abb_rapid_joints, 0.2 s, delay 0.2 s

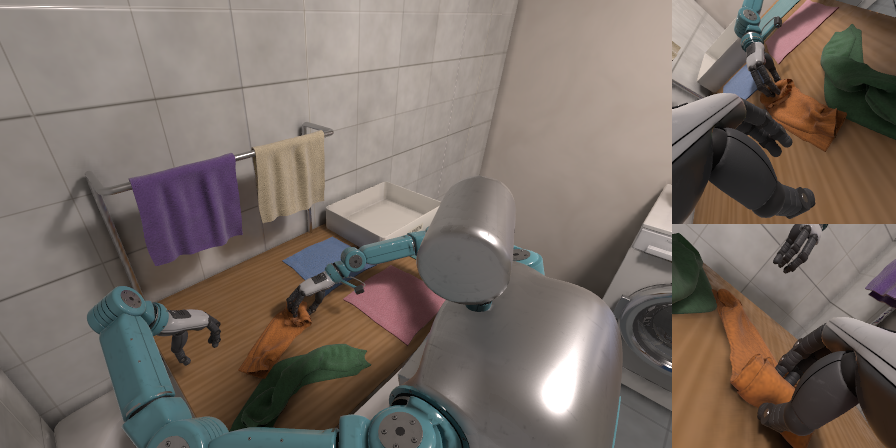R joints 83 36 -83 92 97 -23 -27, 587 -11 25, 18 41 -90, 36 82 45, 29, tips 15 24 124, 21 67 126, 4 68 125. L joints 89 40 -48 61 100 -100 -68, 596 286 132, 0 -1 -100, 1 100 -1, 50, tips 15 -14 124, 21 -79 126, 4 -79 125. Torso joints 184. Base. Camera 30 456 762, 57 -64 -51, -75 -66 -1
T_ROB_R: MoveAbsJ [82.6,36.1,-83.4,92.0,96.8,-23.2,-27.0], vmax, fine, tool0;
T_ROB_R: g_MoveTo 28.6;
T_ROB_R: Set_thumb [15.4,23.7,124.1];
T_ROB_R: Set_index [21.1,66.8,125.7];
T_ROB_R: Set_middle [4.0,67.6,125.1];
T_ROB_L: MoveAbsJ [89.5,40.1,-48.2,60.7,100.3,-100.4,-68.5], vmax, fine, tool0;
T_ROB_L: g_MoveTo 50.0;
T_ROB_L: Set_thumb [14.9,-14.2,124.3];
T_ROB_L: Set_index [21.4,-79.3,125.5];
T_ROB_L: Set_middle [3.7,-79.0,125.3];
Set_torso [184.4];
Set_base [0.0,0.0,0.0];

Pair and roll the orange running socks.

T_ROB_R: MoveAbsJ [80.0,35.4,-81.4,90.9,99.4,-22.3,-31.8], vmax, fine, tool0;
T_ROB_R: g_MoveTo 15.1;
T_ROB_R: Set_thumb [15.2,28.0,124.0];
T_ROB_R: Set_index [21.1,56.4,124.8];
T_ROB_R: Set_middle [4.0,59.6,125.2];
T_ROB_L: MoveAbsJ [89.5,40.1,-48.3,60.6,100.2,-100.4,-68.5], vmax, fine, tool0;
T_ROB_L: g_MoveTo 50.4;
T_ROB_L: Set_thumb [14.8,-13.9,124.3];
T_ROB_L: Set_index [21.3,-80.1,124.9];
